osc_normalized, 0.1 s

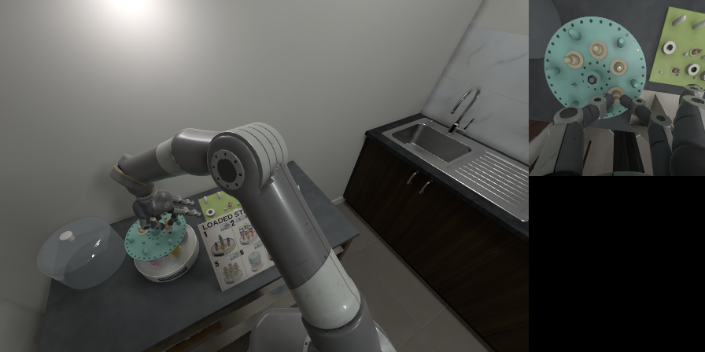R 457 506 241, 8 4 -100, 53 -85 0, 8, tips 0 -17 176, 30 114 166, 0 14 179, -30 115 165. Base. Camera 22 156 906, 71 -1 -70, -2 -100 0

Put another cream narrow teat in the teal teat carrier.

[-0.004, 0.003, -0.009, -0.004, 0.000, 0.001, 1.00, 0.000, 0.000, 0.000, 0.000, 0.000, 0.000, 0.000, 0.000, 0.000, 0.000, 0.000, 0.000, 0.000, 0.000, 0.000]
